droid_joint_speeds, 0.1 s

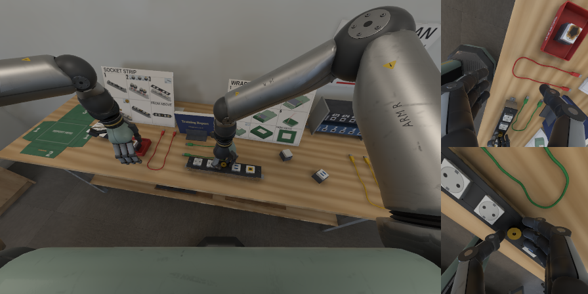R joints 112 4 -129 102 -49 15 -124, 478 -12 850, -1 0 -100, 63 -78 -1, 30, tips 0 -25 145, 23 22 146, 0 23 146, -23 22 147. L joints 121 58 -124 112 -77 13 -33, 482 341 945, 0 -1 -100, 99 11 0, 89, tips 0 54 145, 23 -53 147, 0 -52 147, -23 -53 147. Torso joints 700. Base. Head 0 52. Camera 130 2 1419, 61 0 -79, 0 -100 0

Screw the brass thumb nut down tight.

[0.17, -0.22, -0.29, -0.01, 0.35, 0.13, -1.90, 0.76, 0.000, 0.000, 0.000, 0.000, 0.000, 0.000, 0.000, 0.000, 0.000, 0.000, 0.000, 0.000, 0.00, 0.00, 0.00, 0.00, 0.00, 0.00, 0.00, 0.29, 0.000, 0.000, 0.000, 0.000, 0.000, 0.000, 0.000, 0.000, 0.000, 0.000, 0.000, 0.000, 0.000, 0.000, 0.000, 0.00, 0.00, 0.00]
